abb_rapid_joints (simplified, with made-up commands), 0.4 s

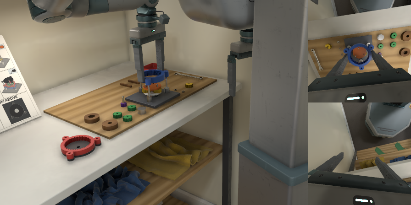R joints 6 38 -22 121 39 -106 36, 415 -317 31, 0 0 -100, 0 100 0, 128. L joints 67 12 -88 88 67 -86 99, 575 -26 100, 0 0 -100, -39 92 0, 91. Torso joints 805. Base. Camera -481 466 486, 83 -39 -39, -45 -89 -7
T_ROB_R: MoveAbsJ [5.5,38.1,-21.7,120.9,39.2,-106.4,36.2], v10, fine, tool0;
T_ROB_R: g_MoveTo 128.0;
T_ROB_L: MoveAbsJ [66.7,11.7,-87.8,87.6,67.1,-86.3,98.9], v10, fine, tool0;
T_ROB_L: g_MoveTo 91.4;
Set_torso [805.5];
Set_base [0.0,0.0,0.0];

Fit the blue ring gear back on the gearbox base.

T_ROB_L: MoveAbsJ [65.8,11.5,-88.2,86.7,66.3,-85.5,98.5], v30, fine, tool0;
T_ROB_L: g_MoveTo 86.7;
Set_base [0.0,-0.1,0.0];
